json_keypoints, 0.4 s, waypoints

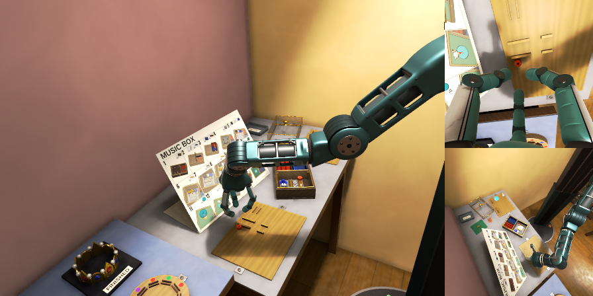R 551 -247 91, -1 0 -100, -4 100 0, 31, tips 0 -22 153, 19 11 153, -25 15 152. Base. Camera 727 496 734, -17 -86 -48, -96 25 -10
{"arm": {"points": [551.8, -246.8, 211.1, 552.0, -272.2, 91.0, 550.1, -220.9, 91.1], "thumb": [0.0, -21.5, 152.8], "index": [18.5, 10.7, 152.7], "middle": [-25.2, 14.5, 152.4]}, "base": [0.0, 0.0, 0.000]}

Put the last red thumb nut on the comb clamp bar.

{"arm": {"points": [561.1, -241.1, 211.0, 566.6, -265.8, 91.0, 555.9, -216.6, 91.0], "thumb": [0.0, -21.6, 152.8], "index": [18.6, 11.0, 153.1], "middle": [-25.2, 14.7, 153.1]}, "base": [-0.1, 0.0, -0.001]}
